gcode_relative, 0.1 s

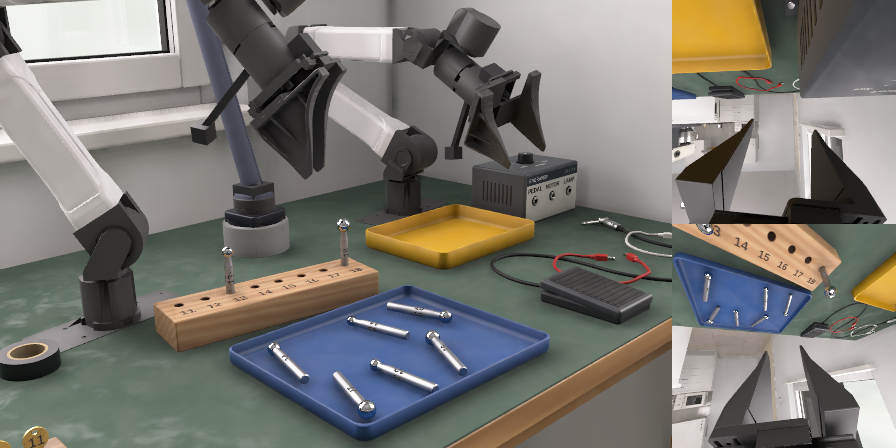R 248 -142 183, 59 24 -77, -40 92 -2, 40. L 284 305 126, 85 -13 -50, 27 94 21, 75. Camera 831 -766 357, -63 72 -28, 76 65 -3

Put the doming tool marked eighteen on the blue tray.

T1 G91 G1 X-9.8 Y15.2 Z-4.2 A-1.3 B2.1 C2.4 S40.0
